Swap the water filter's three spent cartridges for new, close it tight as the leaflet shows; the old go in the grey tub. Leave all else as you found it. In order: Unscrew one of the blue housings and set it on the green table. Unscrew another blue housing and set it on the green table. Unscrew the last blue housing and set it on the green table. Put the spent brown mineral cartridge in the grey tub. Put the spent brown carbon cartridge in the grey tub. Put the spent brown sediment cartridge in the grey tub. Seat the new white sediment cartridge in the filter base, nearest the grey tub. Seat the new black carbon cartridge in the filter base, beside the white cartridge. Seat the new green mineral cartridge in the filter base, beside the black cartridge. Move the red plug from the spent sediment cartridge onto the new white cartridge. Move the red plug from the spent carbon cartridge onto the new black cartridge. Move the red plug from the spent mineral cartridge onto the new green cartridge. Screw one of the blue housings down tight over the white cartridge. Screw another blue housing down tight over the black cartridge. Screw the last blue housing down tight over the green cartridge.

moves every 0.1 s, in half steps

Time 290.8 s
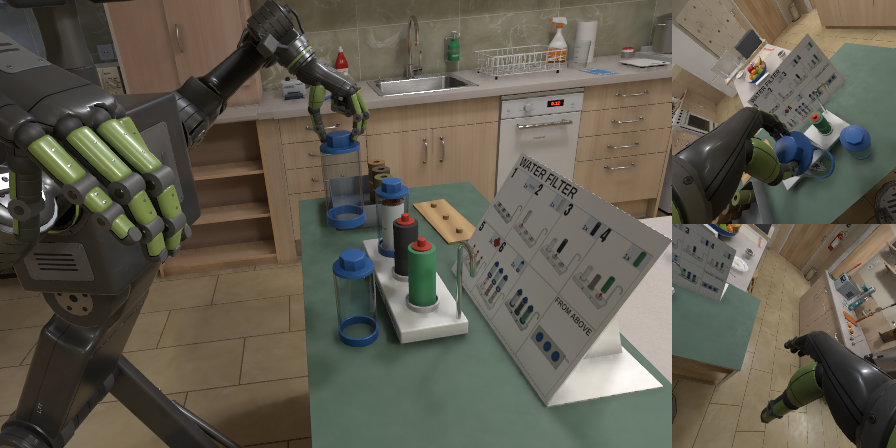C525 R455534327499600501598501480096t515488623i521606624m504606625r487607622l472604602e369524311 L498556472500600499401500510039t515480624i523427625m505427625r490458556l478458551e458521551

L595460529500454500500
L612486538500456500500e527486473
L610500539500458500500e528488472
L588520531500462500500e528496474
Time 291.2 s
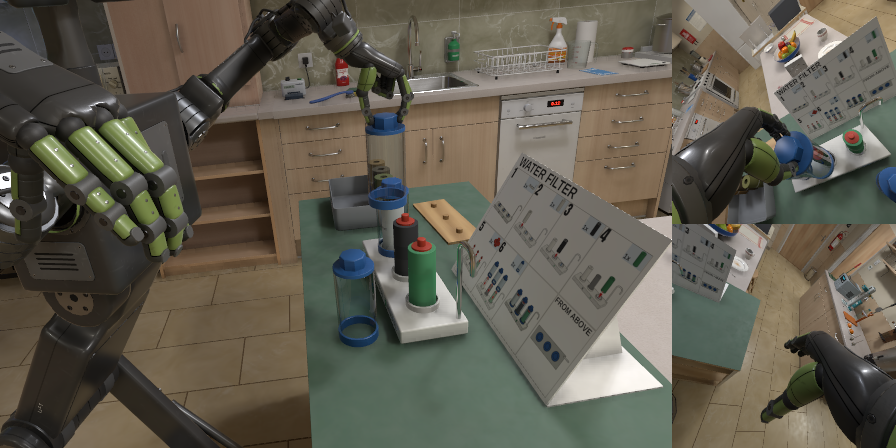C525 R455534327499600501598501480096t515488623i521606624m504606625r487607622l472604602e369524311 L521554479499600499403499478039t515480624i523427625m505427625r490457556l478458551e463517544

L557538520501466499500e527502479
L527540510500476497500e518506487
L507532504500486497500
L497518503
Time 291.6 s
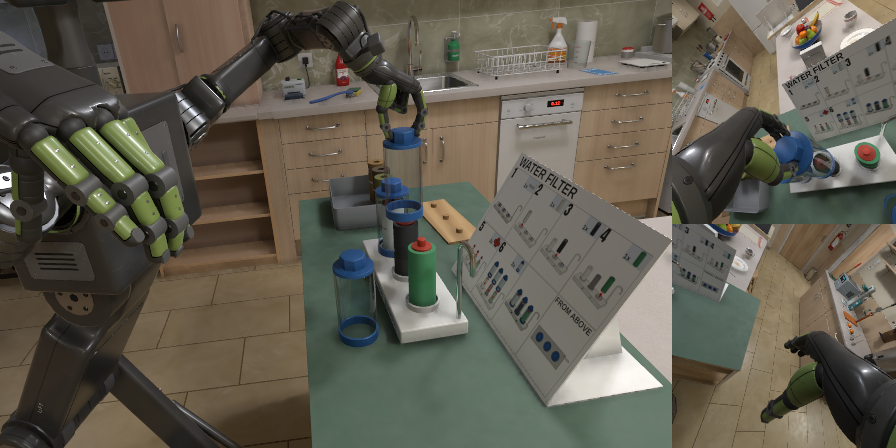C525 R455534327499600501598501480096t515488623i521606624m504606625r487607622l472604602e369524311 L526562481500600499407499463039t515480624i523427625m505427625r490457556l478458551e468518541

L496504501501498499500
L499498501
hold
L499498501
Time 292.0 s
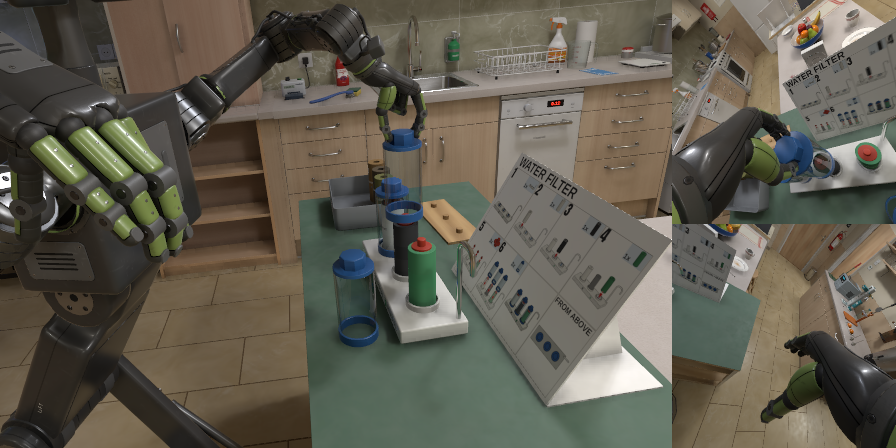C525 R455534327499600501598501480096t515488623i521606624m504606625r487607622l472604602e369524311 L526563481500600500407500462039t515480624i523427625m505427625r490457556l478458551e468518541

L500508500500496500500
L501522501499486501500
L501530501499456501500
L500534503500426500500e538484445
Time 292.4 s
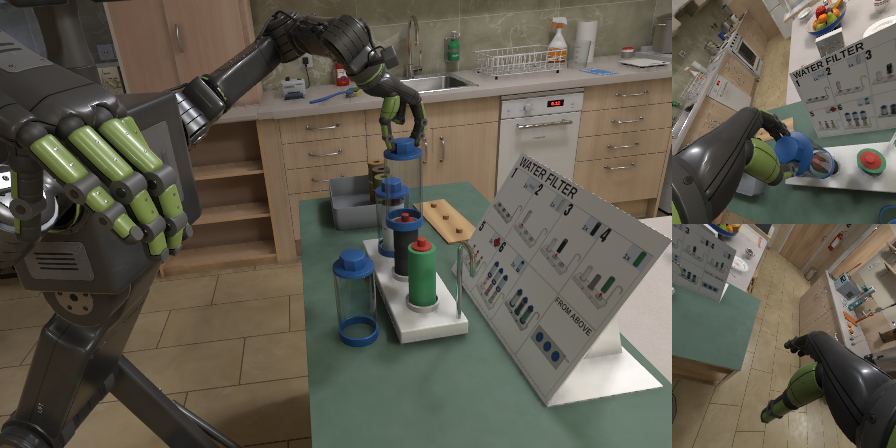C525 R455534328499600501598501480096t515488623i521606624m504606625r487607622l472604602e369524311 L526568481500600499419499442039t515480624i523427625m505427625r490457556l478458551e471518538

L500536503500410500500e545484429
L499536501500404500500e541478425
L499536501499404501500e538484425
L499536504500404500500e534492429
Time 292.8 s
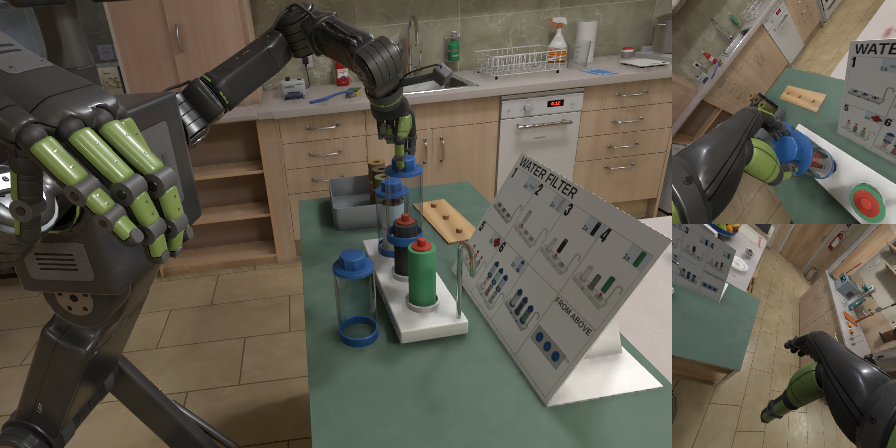C525 R455534327499600501598501480096t515488623i521606624m504606625r487607622l472604602e369524311 L526577481500600499477499403039t515480624i523427625m505427625r490457556l478458551e480515522

L499536504500404500500e529502436
L499536504500408500500e529518450
L499542504499434501500e524528473
L499546504500464500500
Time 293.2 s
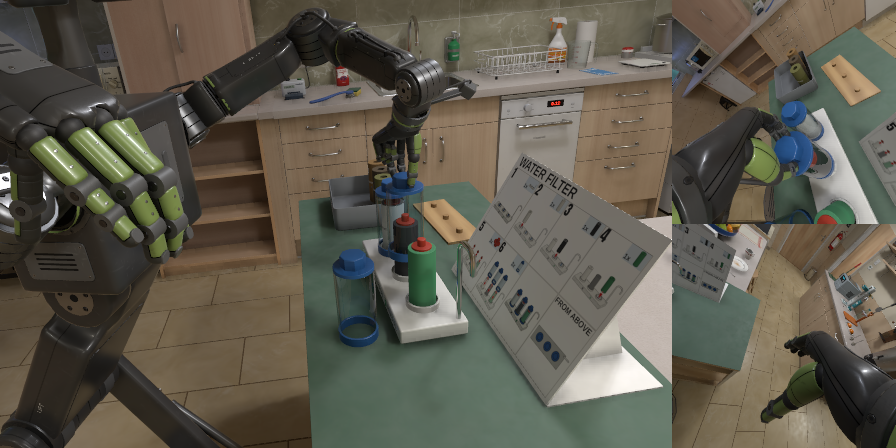C525 R455534327499600501598501480096t515488623i521606624m504606625r487607622l472604602e369524311 L527586481500600500534500406039t515480624i523427625m505427625r490457556l478458551e486518512

L499542504500486500500t501469491
L497532503
L497516503499500499500
hold
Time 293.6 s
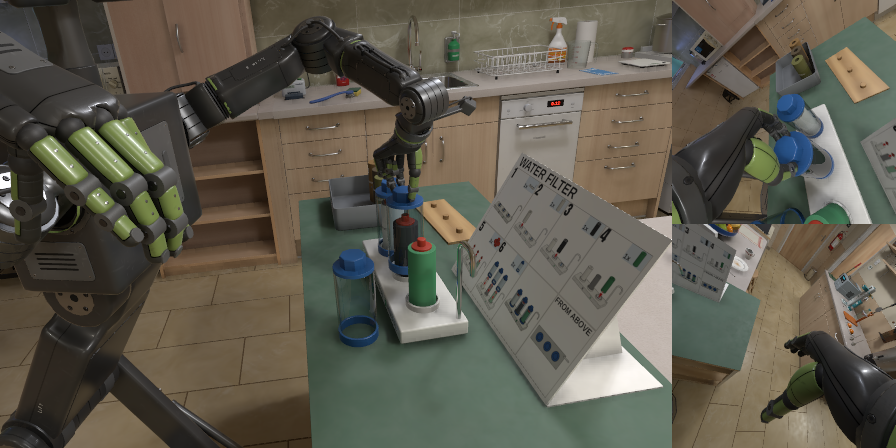C525 R455534327499600501598501480096t515488623i521606624m504606625r487607622l472604602e369524311 L526593482500600500538500407038t514480624i523427625m505427625r490457556l478458551e488522511

hold
hold
hold
hold
L497496503
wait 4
L499500501
L499502501
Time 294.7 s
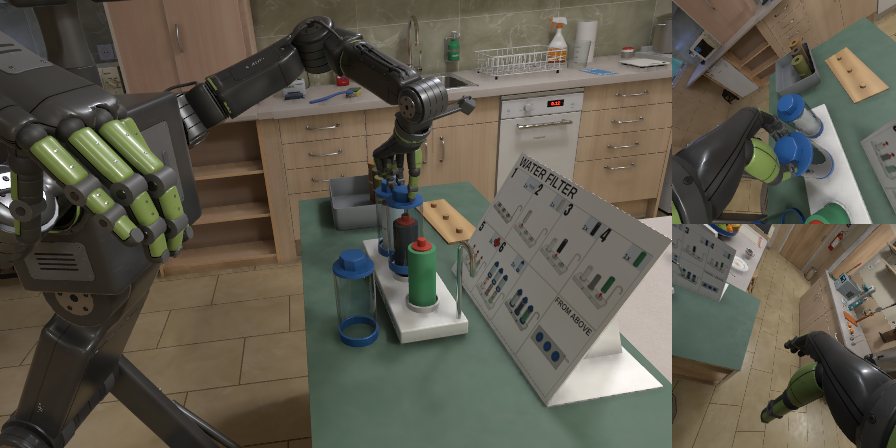C525 R455534327499600501598501480096t515488623i521606624m504606625r487607622l472604602e369524311 L526592482500600500537500407038t514480624i523427625m505427625r490457556l478458551e488522511

L499504501
L499504501
L499506501
L499506501
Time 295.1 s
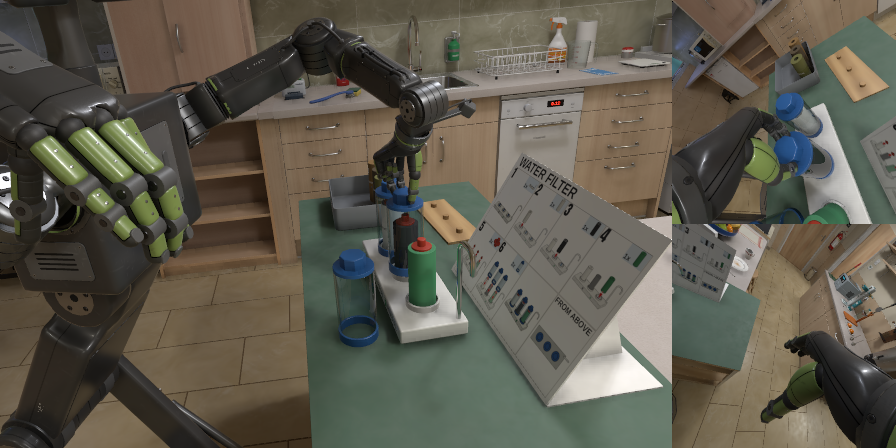C525 R455534327499600501598501480096t515488623i521606624m504606625r487607622l472604602e369524311 L526594481500600500537500407038t514480624i523427625m505427625r490457556l478458551e488522511

L497506503
L497506503
L497506503t503469491m501515496
L499506504
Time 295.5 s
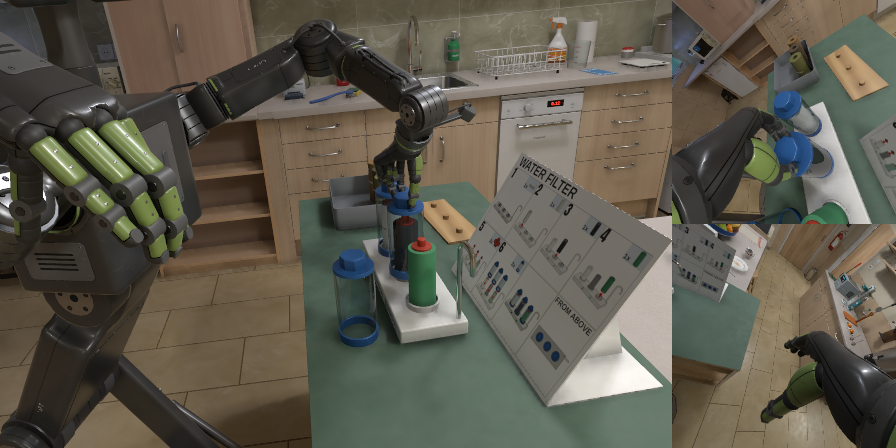C525 R455534327499600501598501480096t515488623i521606624m504606625r487607622l472604602e369524311 L526595481501600500537500407038t514482624i523428625m505428625r490457556l478458551e489523511

L499498504
hold
L499498504t504467490i498515496m500513496
hold
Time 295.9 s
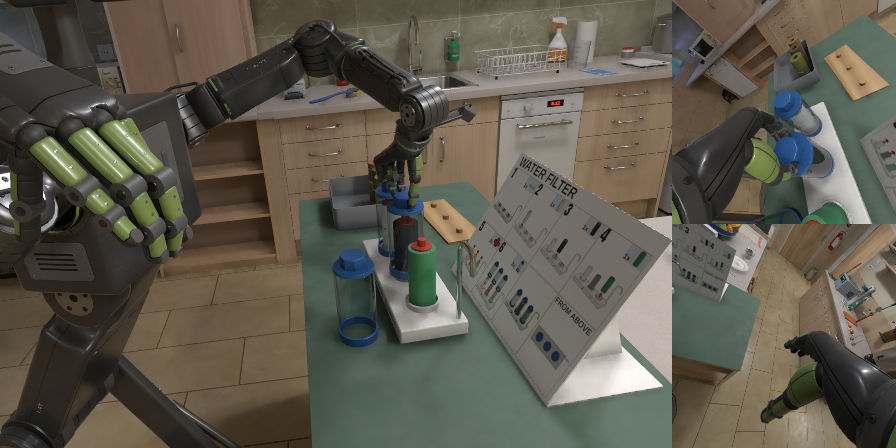C525 R455534327499600501598501480096t515488623i521606624m504606625r487607622l472604602e369524311 L526595481500600500537500407039t514482624i524428625m507428625r490457556l478458551e489523511

hold
hold
L499498504500522500500t504469491i498514496
L499498504500550500500t504471492i498513497m500511497
L499498504499574499500t503473493i498512497
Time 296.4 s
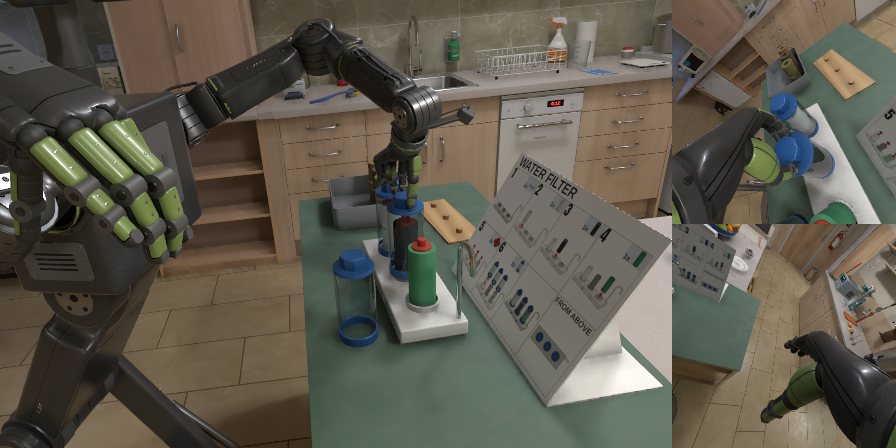C525 R455534327499600501598501480096t515488623i521606624m504606625r487607622l472604602e369524311 L526595481500600500520500402039t515482625i524428625m507428625r490457556l478458551e488522513

L499498504499592499500t502474493m500510497e476482541
L499498504500602500500i499511497m500509497
L500498503500602500500t501475494i499511498
L499498501500602500500t501476494e464516579
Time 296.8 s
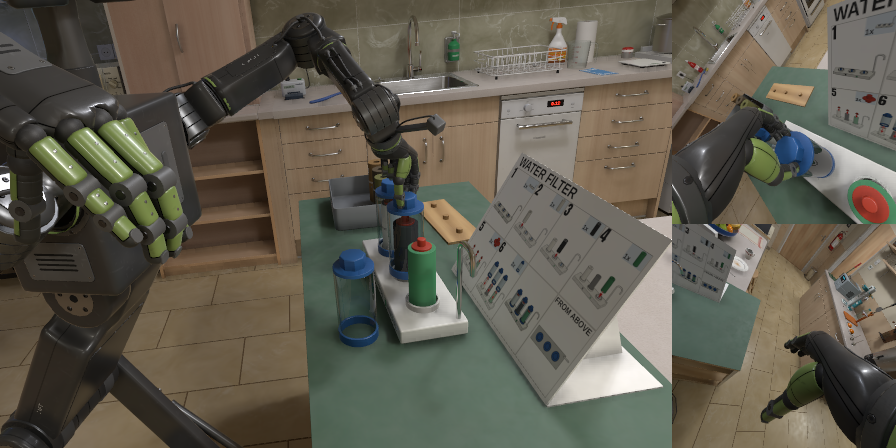C525 R455534327499600501598501481096t515488623i521606624m504606625r487607622l472604602e369524311 L526595481499600500450499414039t516482625i524428625m507428625r490457556l478458551e482520524

L499498501500602497500
L496498501500602497500e449546591
L496498501499602499500m500509498
L496498501500604500500t500477495
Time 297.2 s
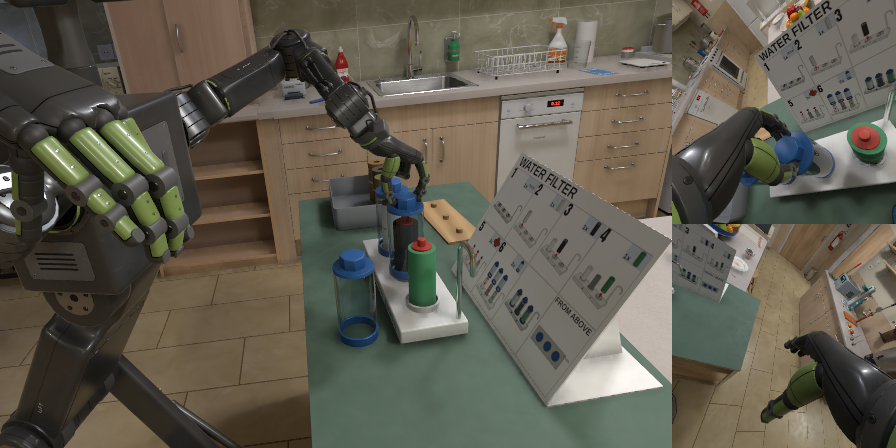C525 R455534327499600501598501481096t515488623i521606624m504606625r487607622l472604602e369524311 L526596481499600500404499473039t516481624i524427626m507427625r490457556l478458551e471528543

L496498501499602499500e437536567
L496498501499592499500
L496496501499580499500
L496496501499574499500
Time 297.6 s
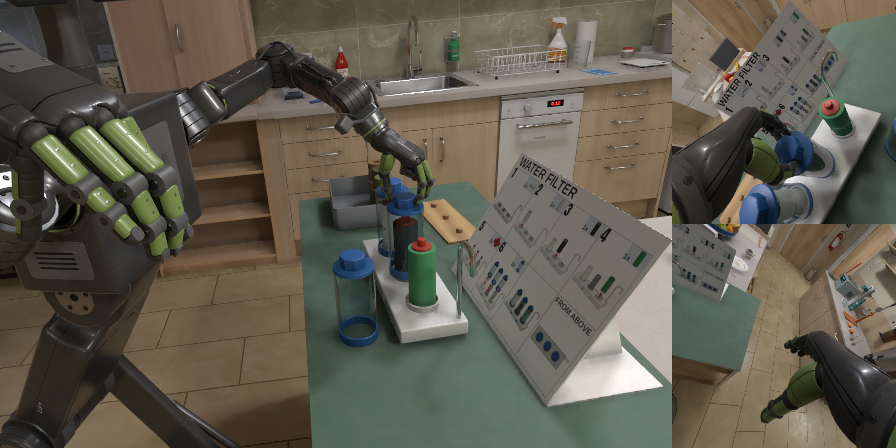C525 R455534327499600501598501480096t515488623i521606624m504606625r487607622l472604602e369524311 L526596481500600501409500542039t516480624i524426626m507426626r490457556l478458551e461535553

L496496501500572500500
L496496501499572501500
L496496504499572501500
L496496504500574500500
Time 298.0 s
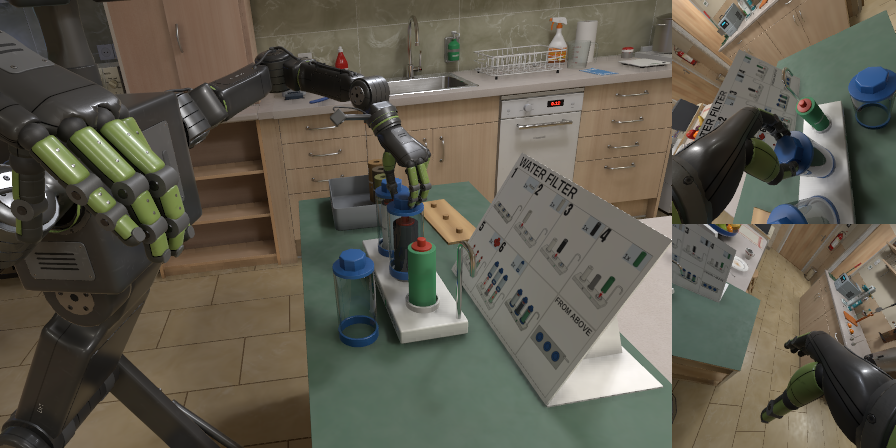C525 R455534327499600501598501480096t515488623i521606624m504606625r487607622l472604602e369524311 L526596481500600501444499583039t515480624i524426626m507426626r490457556l478458551e460538554

L496496504500576500500t501480495m500512496
L496498504499584501500
L496498504501594501500e556502455
L496498504501600501500
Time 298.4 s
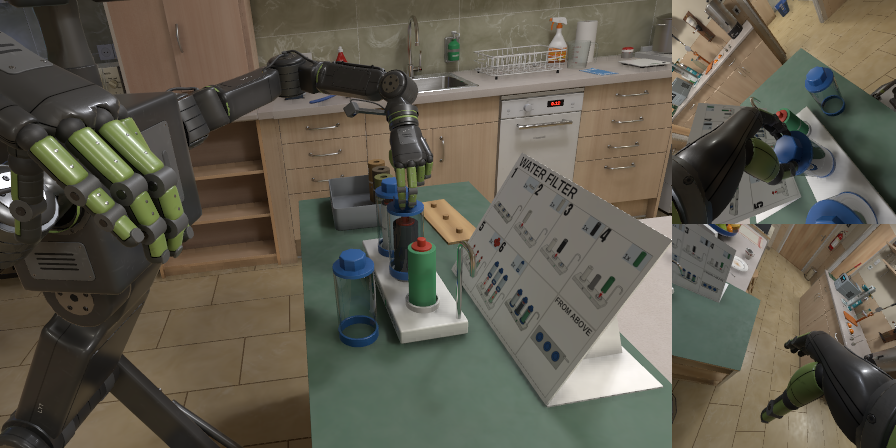C525 R455534327499600501598501480096t515488623i521606624m504606625r487607622l472604602e369524311 L526596481501600501504499600039t514480624i524426626m507425626r490457556l478458551e469540548

L496498504501602501500e569500430
L497498506501604501500
L496498507501604501500e560498419
L496498507503602500500t504480495i498513497e553498421
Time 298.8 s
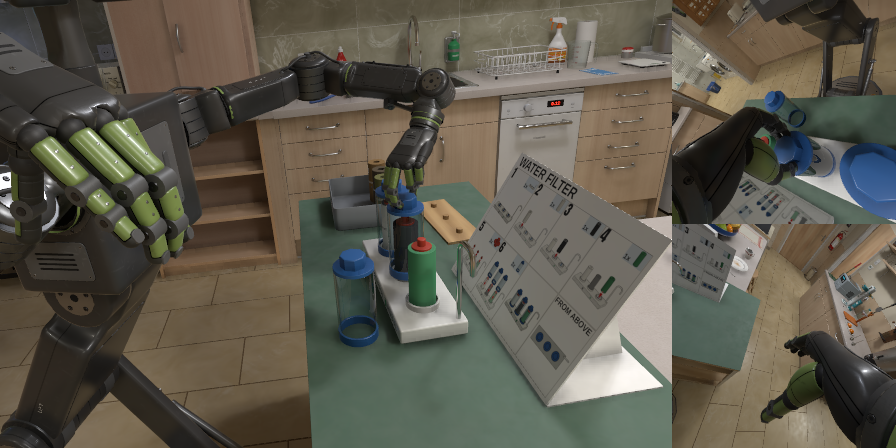C525 R455534327499600501598501480096t515488623i521606624m504606625r487607622l472604602e369524311 L526596481501600499566500575039t514480624i524426626m507425625r490457556l478458551e483540533

L497498506503602500500e542496423
L497498506503588500500
L497498508503566500500
L497498508503538500500
